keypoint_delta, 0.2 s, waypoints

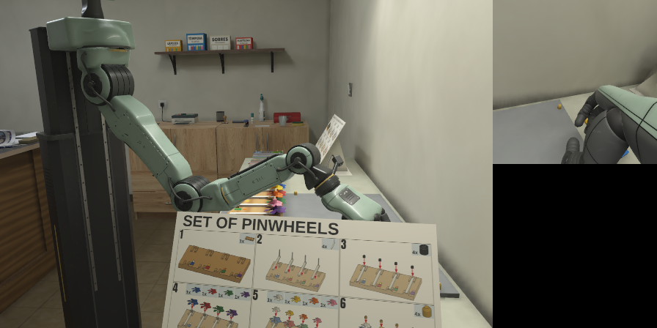R 291 399 867, 31 94 16, 60 -6 -80, 11, tips 23 35 128, 24 78 130, 8 52 89, -13 48 79. Base. Camera 498, -1 22 98, 100 2 0

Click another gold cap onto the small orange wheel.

R499499501t500500500i500499500m500500500r500500500 B538500500
